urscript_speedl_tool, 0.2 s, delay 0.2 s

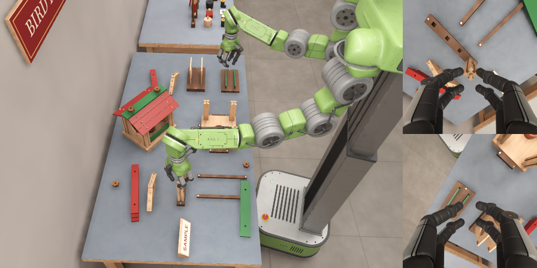R 149 1053 1307, 0 100 0, -81 0 -59, 22, tips 18 -19 147, 18 19 146, -18 19 146, -18 -19 147. L -71 1082 642, 0 100 0, 68 0 -73, 22, tips 18 19 146, 18 -20 146, -18 -19 146, -18 19 147. Base. Camera 1254, 1 78 62, 100 -1 0

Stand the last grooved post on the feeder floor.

speedl(in_tool([0.000, 0.000, 0.000, 0.00, 0.00, 0.00]), a=5) # right
rq_move(211) # right
set_thumb([0.000, 0.000, 0.000]) # right
set_index([0.000, 0.000, 0.000]) # right
set_middle([0.000, 0.000, 0.000]) # right
set_ring([0.000, 0.000, 0.000]) # right
speedl(in_tool([0.000, 0.000, 0.081, 0.00, 0.00, 0.00]), a=5) # left
rq_move(210) # left
set_thumb([0.000, 0.000, 0.000]) # left
set_index([0.000, 0.000, 0.000]) # left
set_middle([0.000, 0.000, 0.000]) # left
set_ring([0.000, 0.000, 0.000]) # left
set_base([0.000, 0.000, 0.00])
